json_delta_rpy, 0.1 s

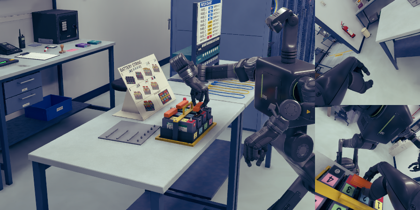R 307 -229 147, 0 0 -100, -68 73 0, 20, tips 14 25 124, 24 59 125, 6 61 125, -10 43 56, -22 41 51. L 366 371 129, 0 0 -100, -99 17 0, 6, tips 16 -32 124, 16 -62 126, 6 -43 74, -10 -40 66, -22 -39 59. Base. Camera 1124 1567 792, -30 -90 -31, -95 32 0

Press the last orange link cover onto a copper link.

{"right": {"grip": 0.06}}
